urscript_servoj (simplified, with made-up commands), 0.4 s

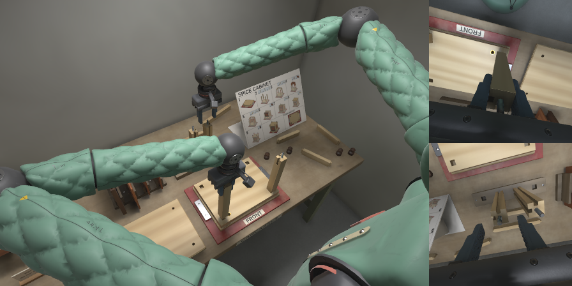R joints 103 26 -114 95 100 -70 64, 812 -39 288, 0 0 -100, -1 100 0, 56. L joints 96 40 -109 137 81 -76 98, 496 78 263, 1 0 -100, -1 100 0, 30. Torso joints 737. Base. Camera 128 357 998, 57 -36 -74, -53 -85 1
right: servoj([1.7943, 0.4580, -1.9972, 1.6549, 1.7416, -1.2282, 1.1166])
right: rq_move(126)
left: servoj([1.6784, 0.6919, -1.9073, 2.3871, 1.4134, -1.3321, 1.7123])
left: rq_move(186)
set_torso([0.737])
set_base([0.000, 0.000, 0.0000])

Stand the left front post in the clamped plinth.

right: servoj([1.7945, 0.4597, -1.9972, 1.6561, 1.7412, -1.2284, 1.1161])
left: servoj([1.6751, 0.6891, -1.9081, 2.3860, 1.4098, -1.3317, 1.7149])
left: rq_move(254)
set_base([0.000, 0.000, 0.0004])
